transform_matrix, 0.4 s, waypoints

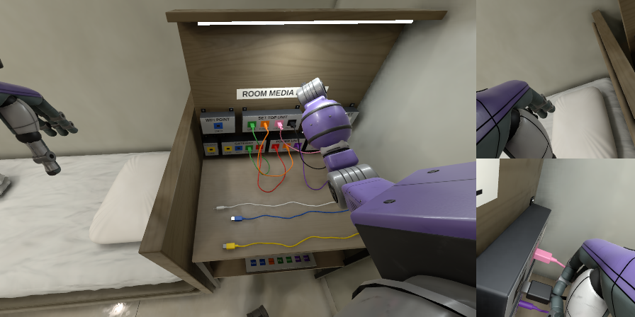R 458 -585 991, 20 -19 -96, -49 -87 6, 0, tips 17 37 106, 19 52 108, 6 44 63, -10 43 56. L 468 152 1187, 0 0 -100, -100 0 0, 96, tips 15 12 123, 21 -106 124, 4 -106 125, -13 -107 122. Base. Head -27 46. Camera 131 -36 1376, 62 -31 -72, -45 -89 0
right matrix: 0.848 -0.491 0.200 0.458 -0.459 -0.869 -0.185 -0.585 0.265 0.065 -0.962 0.991; gripper: 0.000; thumb: 0.017 0.037 0.106; index: 0.019 0.052 0.108; middle: 0.006 0.044 0.063; ring: -0.010 0.043 0.056
left matrix: 0.000 -1.000 0.001 0.468 -1.000 0.000 -0.002 0.152 0.002 -0.001 -1.000 1.187; gripper: 0.096; thumb: 0.015 0.012 0.123; index: 0.021 -0.106 0.124; middle: 0.004 -0.106 0.125; ring: -0.013 -0.107 0.122
base: 0.000 0.000 0.000
head: -0.467 0.799

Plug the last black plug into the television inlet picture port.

right matrix: 0.848 -0.491 0.200 0.464 -0.459 -0.869 -0.186 -0.588 0.265 0.066 -0.962 0.990; thumb: 0.019 0.047 0.101; index: 0.021 0.043 0.102
left matrix: 0.000 -1.000 0.001 0.468 -1.000 0.000 -0.002 0.153 0.002 -0.001 -1.000 1.187
